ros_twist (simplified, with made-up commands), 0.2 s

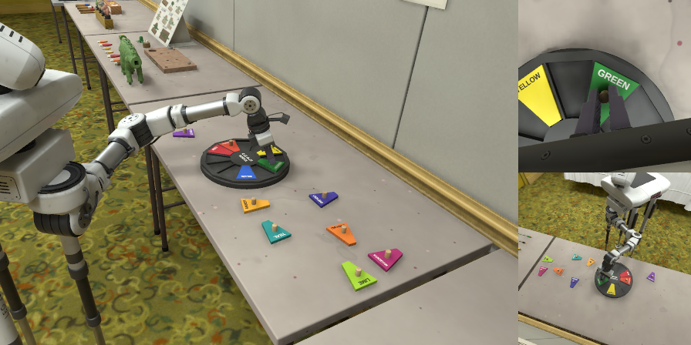R 702 444 51, 33 11 -94, 33 -94 0, 12. Base. Camera 766 -713 715, -8 85 -53, 99 11 4

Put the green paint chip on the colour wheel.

twist: {linear: {x: 0.001, y: 0.000, z: -0.022}, angular: {x: 0.00, y: 0.00, z: 0.00}}
gripper: {position: 0.000}
cmd_vel: {linear: {x: 0.000, y: 0.000}, angular: {z: 0.00}}
